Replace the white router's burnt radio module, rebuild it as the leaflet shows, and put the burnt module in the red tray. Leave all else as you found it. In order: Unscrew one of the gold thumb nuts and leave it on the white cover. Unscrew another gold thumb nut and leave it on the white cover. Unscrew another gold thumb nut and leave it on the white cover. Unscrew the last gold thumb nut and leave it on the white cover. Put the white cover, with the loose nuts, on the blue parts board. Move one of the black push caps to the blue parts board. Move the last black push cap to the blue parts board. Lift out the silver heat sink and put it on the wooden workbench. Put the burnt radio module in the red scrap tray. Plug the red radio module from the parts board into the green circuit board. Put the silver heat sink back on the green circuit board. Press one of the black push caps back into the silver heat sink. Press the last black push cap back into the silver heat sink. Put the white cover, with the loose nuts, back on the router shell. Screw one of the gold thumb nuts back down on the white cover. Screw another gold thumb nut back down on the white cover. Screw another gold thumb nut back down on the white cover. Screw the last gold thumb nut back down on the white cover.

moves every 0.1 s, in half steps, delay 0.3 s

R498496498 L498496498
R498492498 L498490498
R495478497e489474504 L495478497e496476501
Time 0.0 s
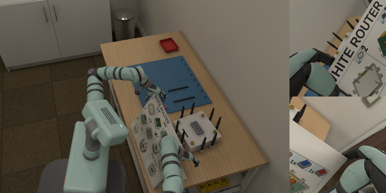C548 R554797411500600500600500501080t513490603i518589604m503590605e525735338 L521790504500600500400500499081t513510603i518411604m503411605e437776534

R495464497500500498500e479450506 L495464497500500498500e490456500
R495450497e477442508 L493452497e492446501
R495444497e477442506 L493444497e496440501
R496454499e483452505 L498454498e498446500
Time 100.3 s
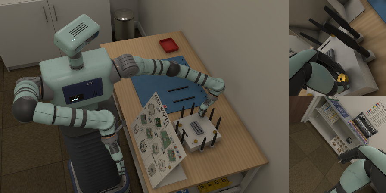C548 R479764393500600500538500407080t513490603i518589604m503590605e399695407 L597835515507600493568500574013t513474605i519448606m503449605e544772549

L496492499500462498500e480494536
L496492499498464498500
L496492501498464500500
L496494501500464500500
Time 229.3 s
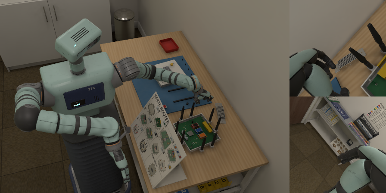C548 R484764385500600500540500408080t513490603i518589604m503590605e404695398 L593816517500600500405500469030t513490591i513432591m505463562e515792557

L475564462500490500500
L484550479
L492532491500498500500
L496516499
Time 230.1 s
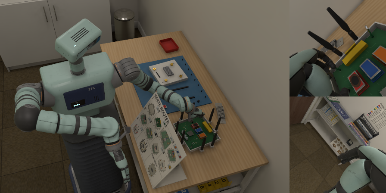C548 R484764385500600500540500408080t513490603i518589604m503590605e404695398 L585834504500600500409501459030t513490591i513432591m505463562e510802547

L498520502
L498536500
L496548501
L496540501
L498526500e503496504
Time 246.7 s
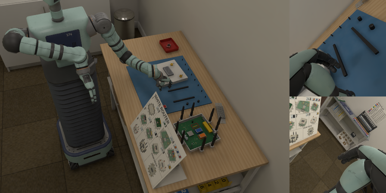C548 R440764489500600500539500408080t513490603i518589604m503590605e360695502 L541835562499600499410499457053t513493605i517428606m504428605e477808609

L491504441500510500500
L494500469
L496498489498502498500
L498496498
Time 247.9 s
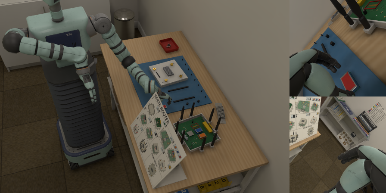C548 R440764489500600500539500408080t513490603i518589604m503590605e360695502 L539842539500600500405500469053t513493605i517428606m504428605e481805598

hold
hold
Lt500496500i500504500m500505500
hold
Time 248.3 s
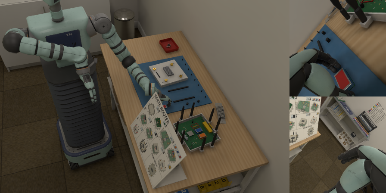C548 R440764489500600500539500408080t513490603i518589604m503590605e360695502 L539846539499600500405500469053t513493605i517428606m504428605e481805598

Lt500496500i500504500m500505500
Lt499496500i500504500m500505500
Lt499496500i500505500m500505500
Lt500496500i500505500m500505500
Lt500496500i500506500m500505500
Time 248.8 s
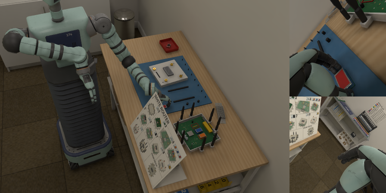C548 R440764489500600500539500408080t513490603i518589604m503590605e360695502 L540846539499600500405499469043t513489605i517432606m504434605e481805598

Lt500501500i500506500m499500500
Lt500498499i500502499m500501499
Lt501490499i500505499m500503499
Lt501483497i500508498m500505499
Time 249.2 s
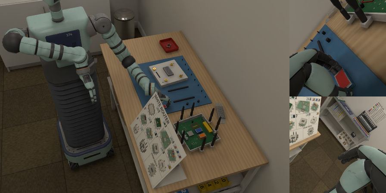C548 R440764489500600500539500408080t513490603i518589604m503590605e360695502 L539845539499600500405499469038t513488605i517438606m504437606e481805598

Lt501482497i500510498m500506499
Lt501482497i500511498m500507499
Lm500507498
hold
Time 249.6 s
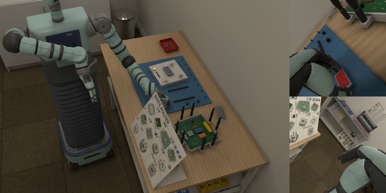C548 R440764489500600500539500408080t513490603i518589604m503590605e360695502 L539846539499600500405499469035t513486604i517438605m503438605e481805598

hold
L498486500
L498474500
L497460505
L499450514e503500506
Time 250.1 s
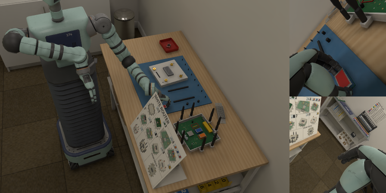C548 R440764489500600500539500408080t513490603i518589604m503590605e360695502 L540845539499600500405499469035t513486605i518438605m503438605e481805598

L501450536500498500500e502502522
L505452560
L508452574500496500500
L508450584502494500500
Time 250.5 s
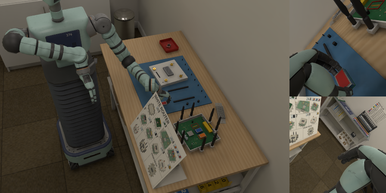C548 R440764489500600500539500408080t513490603i518589604m503590605e360695502 L540836543500600500405499469035t513486605i518438605m503438605e481805600

L508448586
L508448586502496500500e496504542
L508448586502494500500e497502539
L508448586500494500500e496500533
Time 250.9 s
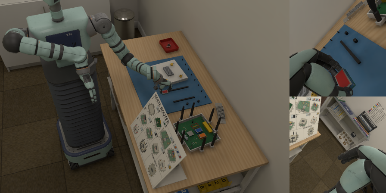C548 R440764489500600500539500408080t513490603i518589604m503590605e360695502 L542825560500600500406499466035t513486605i518438605m503438605e479807610

L508450586500496500500
L508450588502496500500
L508450584502494500500
L506454576e505496515
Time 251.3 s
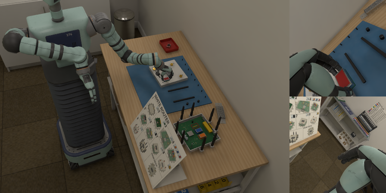C548 R440764489500600500539500408080t513490603i518589604m503590605e360695502 L544813581500600499407500463035t513486605i518438605m503438605e477808618

L504464556e507494515
L503476536502498500500e505496507
L499488518e504498501
L497494507e502500500
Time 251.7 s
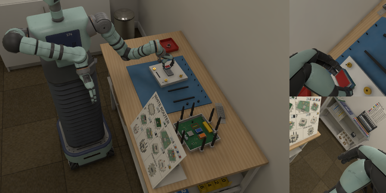C548 R440764489500600500539500408080t513490603i518589604m503590605e360695502 L546806595500600499408500461035t513486605i518438605m503438605e478807622

Le502498500
L498496500
hold
Le512488530
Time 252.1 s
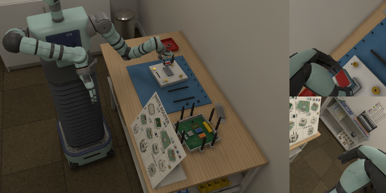C548 R440764489500600500539500408080t513490603i518589604m503590605e360695502 L546804597500600500408500460035t513486605i518438605m503438605e478807622

Le526472562
Le530460574
Le535448577
L496496503e531448565
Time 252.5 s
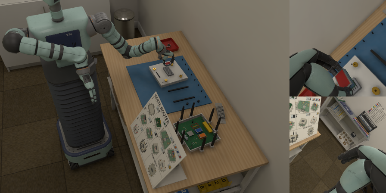C548 R440764489500600500539500408080t513490603i518589604m503590605e360695502 L546804597500600501408501460035t513486605i518438605m503438605e480804629

Le516470534
hold
hold
B501500500
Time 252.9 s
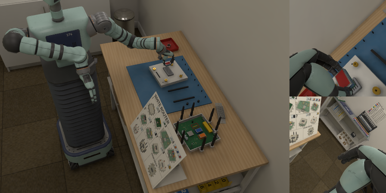C548 R440764489500600500539500408080t513490603i518589604m503590605e360695502 L546805597500600500408500460035t513486605i518438605m503438605e486795642

B506500500
B514500500
B524500500
B533500501
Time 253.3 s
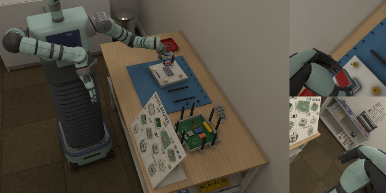C548 R440764489500600500539500408080t513490603i518589604m503590605e360695501 L546804597500600500408500460035t513486605i518438605m503438605e486795641

B541500501
B548500500
B554500500
B559500501
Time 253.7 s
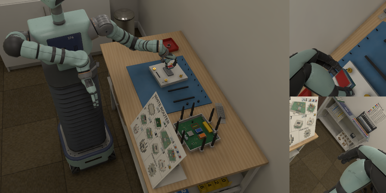C548 R446764476500600500539500408080t513490603i518589604m503590605e366695488 L552804585500600500408500460035t513486605i518438605m503438605e492795628

B563500501
B566499500
B567499500
B567500501
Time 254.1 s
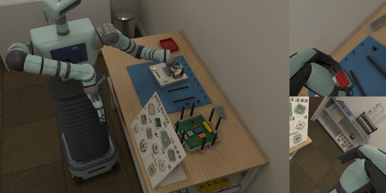C548 R456764453500600500540500408080t513490603i518589604m503590605e376695465 L562804561500600500408500460035t513486605i518438605m503438605e502795605

B566500501
B564500500
B559500500
B554500501
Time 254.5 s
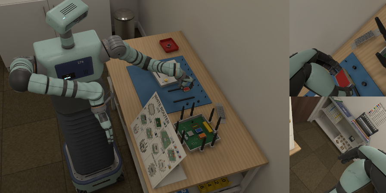C548 R468764425500600500540500408080t513490603i518589604m503590605e388695437 L574804533500600500409500460035t513486605i518438605m503438605e513795578

B549500501
B542500500
B533500500
B525500500
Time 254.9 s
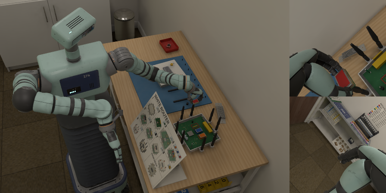C548 R478764403500600500540500408080t513490603i518589604m503590605e397695415 L583805511500600500409500460035t513486605i518438605m503438605e522795556

B516500500
B507500500
hold
hold
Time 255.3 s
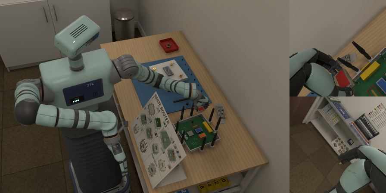C548 R483765392500600500540500408080t513490603i518589604m503590605e402695405 L588805501500600500409500460035t513486605i518438605m503438605e527795546

hold
hold
hold
hold
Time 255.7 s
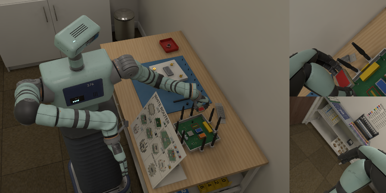C548 R482764393500600500540500408080t513490603i518589604m503590605e402695404 L588804501500600500409500459035t513486605i518438605m503438605e527795545

hold
hold
hold
L493508505
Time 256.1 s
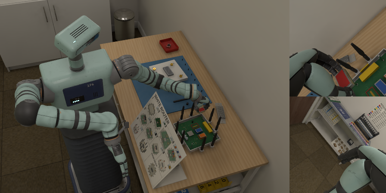C548 R483764392500600500540500408080t513490603i518589604m503590605e402695404 L588804501500600500409500460035t513486605i518438605m503438605e527795545

L491526508
L489548508
L491566508
L493574505
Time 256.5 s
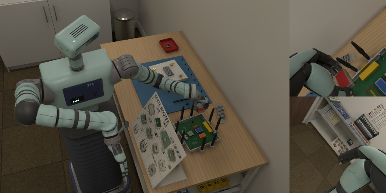C548 R482764392500600500540500408080t513490603i518589604m503590605e402695404 L587807502500600500409500460035t513486605i518438605m503438605e526795547

L494576503e486498521
L496576501e491496516
L498570500
L498552500
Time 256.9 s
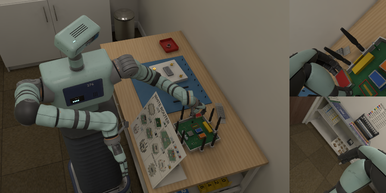C548 R482764392500600500540500408080t513490603i518589604m503590605e402695404 L586824503500600501409500460035t513486605i518438605m503438605e521795552

L496534501
L496514503
hold
L498496500
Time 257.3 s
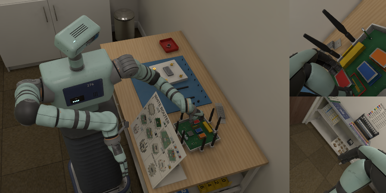C548 R483764392500600500540500408080t513490603i518589604m503590605e402695404 L586837502500600500409500460035t513486605i518438605m503438605e519796553

hold
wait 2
L498504500500500502500
L496514501
L496518501500502502500
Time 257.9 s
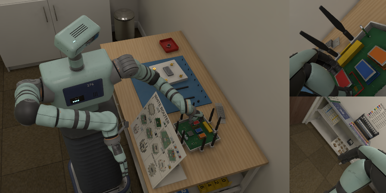C548 R482764392500600500540500408080t513490603i518589604m503590605e402695404 L586838503500600500408500460035t513486605i518438605m503438605e519796553

L498520500
L498514500
L498506500
L498502500
